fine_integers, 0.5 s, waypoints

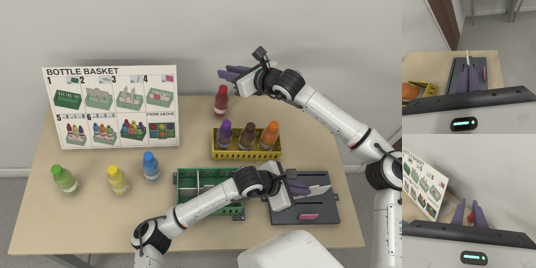R 755 -55 1086, 73 40 -55, 48 -88 0, 22. L 402 -239 932, 4 -78 -63, -100 -5 0, 3. Base. Camera 112 141 1812, 51 -10 -85, -15 -99 3
75541,-5467,108623,-24978,-6423,-13389,2219,40181,-23942,93164,17391,-16539,8326,320,0,0,0

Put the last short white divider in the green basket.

75537,-5461,108630,-24983,-6422,-13389,2219,41499,-20598,97156,20691,-13650,9799,33,1,0,0
